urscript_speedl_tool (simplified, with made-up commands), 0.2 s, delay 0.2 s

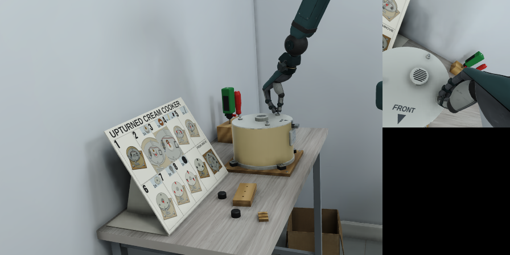R 275 320 1400, 11 99 -12, -66 16 74, 2, tips 15 37 124, 23 54 125, 6 55 125. Base. Camera 499, -2 25 97, 100 10 0

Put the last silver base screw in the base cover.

speedl(in_tool([0.002, -0.004, 0.005, -0.29, 0.03, -0.01]), a=5)
rq_move(255)
set_thumb([0.000, 0.000, 0.000])
set_index([0.000, 0.000, 0.000])
set_middle([0.000, 0.000, 0.000])
set_base([0.000, 0.000, 0.00])
